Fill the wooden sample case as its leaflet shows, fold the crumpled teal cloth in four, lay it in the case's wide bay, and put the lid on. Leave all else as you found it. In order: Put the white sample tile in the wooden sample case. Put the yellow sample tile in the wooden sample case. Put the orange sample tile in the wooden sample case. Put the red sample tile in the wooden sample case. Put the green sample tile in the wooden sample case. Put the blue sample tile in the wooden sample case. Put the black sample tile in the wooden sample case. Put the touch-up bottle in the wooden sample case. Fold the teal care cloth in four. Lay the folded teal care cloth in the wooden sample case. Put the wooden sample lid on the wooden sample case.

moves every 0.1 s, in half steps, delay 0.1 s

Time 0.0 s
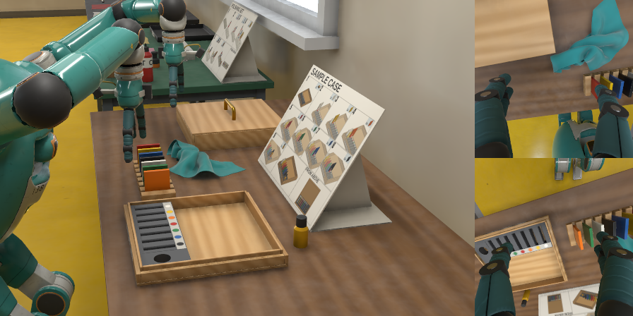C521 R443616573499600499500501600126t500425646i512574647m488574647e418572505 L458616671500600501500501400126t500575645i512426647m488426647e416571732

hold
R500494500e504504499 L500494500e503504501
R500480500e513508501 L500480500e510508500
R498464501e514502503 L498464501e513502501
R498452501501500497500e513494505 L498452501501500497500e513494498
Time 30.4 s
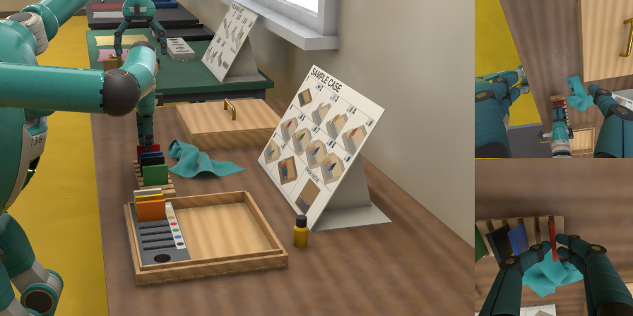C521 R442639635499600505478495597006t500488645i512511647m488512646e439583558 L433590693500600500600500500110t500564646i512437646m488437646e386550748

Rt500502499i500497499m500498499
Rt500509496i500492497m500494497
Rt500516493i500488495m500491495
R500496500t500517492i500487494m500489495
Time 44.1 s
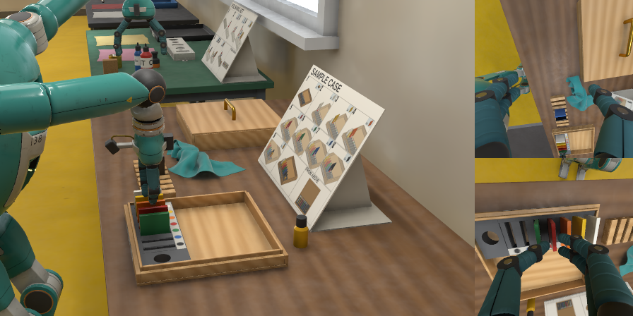C521 R455631543497599517478483596012t500485645i512514647m488514647e398572488 L433589693500600500600500500110t500564646i512437646m488437646e386549748

R485496602497500499500e559510540
R485496602496500501500
R485496602496500501500
R485494602496500498500
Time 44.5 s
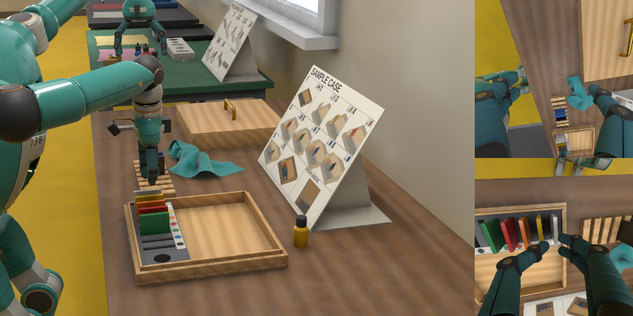C521 R453630564497599513478487597013t500484645i512514647m488514647e410575497 L433590692500600500600500500110t500564646i512437646m488437646e386550748

R485496602497500499500
R485496602497500499500
R485496602496500501500
R485496602494498499500e554498589
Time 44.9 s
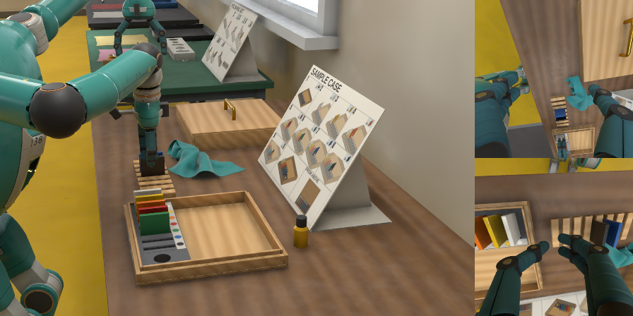C521 R450629586498600510478490597013t500484645i512514647m488514647e424578512 L433589693500600500600500500110t500564646i512437646m488437646e386550748

R485496602e547494594
R487500601496500498500
R486516597
R487526587
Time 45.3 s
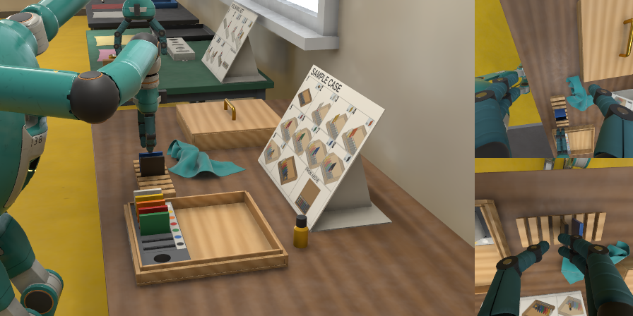C521 R447629608499600506478494597013t500484645i512514647m488514647e435577532 L433590693500600500600500500110t500564646i512437646m488437646e386550748

R493522553
R498508521
hold
hold
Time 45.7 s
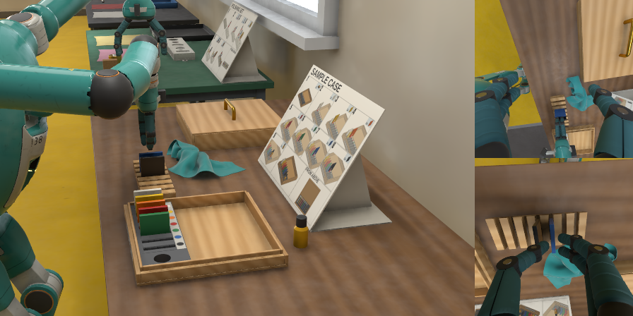C521 R445632621499600505478495597013t500484645i512514647m488514647e438580544 L433590693500600500600500500110t500564646i512437646m488437646e386550748

hold
hold
R502512499498500501500
R503522501
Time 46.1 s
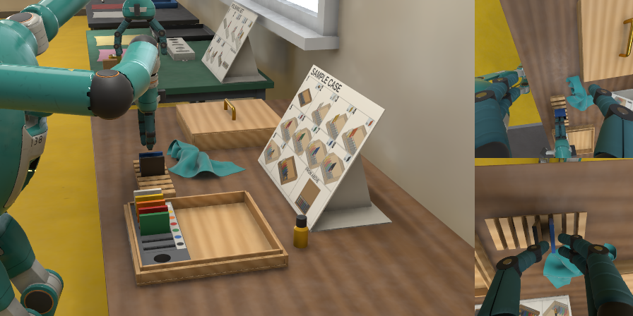C521 R445633620499600505478495597013t500484645i512514647m488514647e438580543 L433590693500600500600500500110t500564646i512437646m488437646e386550748

R501524502
R500518500501500502500
R500518500
R502516499
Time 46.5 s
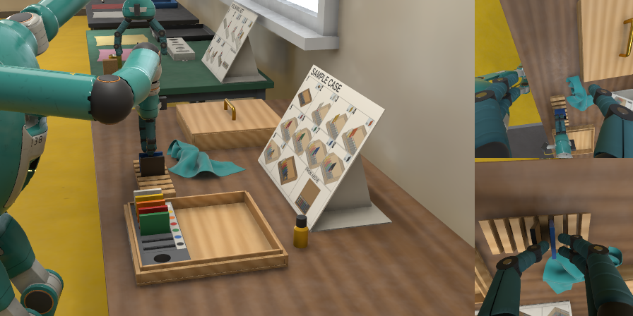C521 R446637620498600505478495597013t500484645i512514647m488514647e438583544 L433590693500600500600500500110t500564646i512437646m488437646e386550748

R500510500
hold
hold
Rt500504500i500494499m500495499
hold
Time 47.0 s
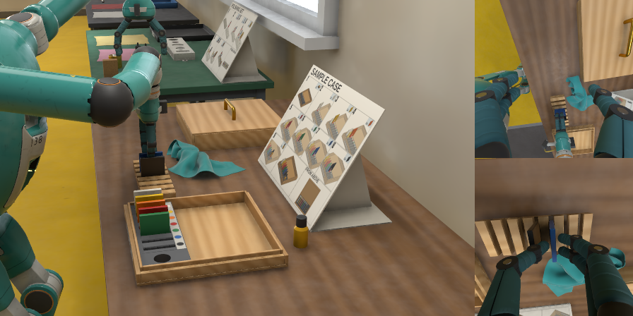C521 R446639621498600505478495597013t500484645i512514647m488514647e438584544 L433590693500600500600500500110t500564646i512437646m488437646e386550748

Rt500504501i500494500m500495500
Rt500504500i500495500m500496500
Rt500501500i500499500m500501500
Rt500507496i500495497m500496497
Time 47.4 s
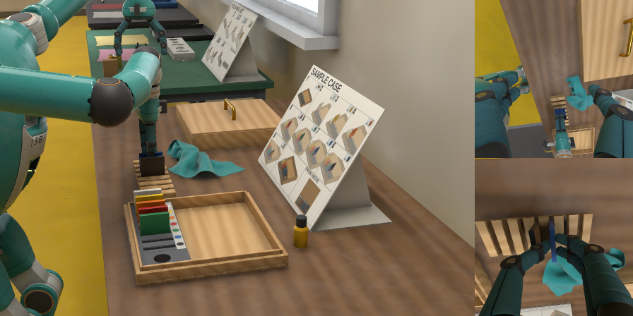C521 R446639621498600505478495597005t500487646i512509647m488510647e438584544 L433590693500600500600500500110t500564646i512437646m488437646e386550748

Rt500513494i500490495m500491496
Rt500517491i500487493m500487494
R500496500t500516492
R500472500i500487494m500488495
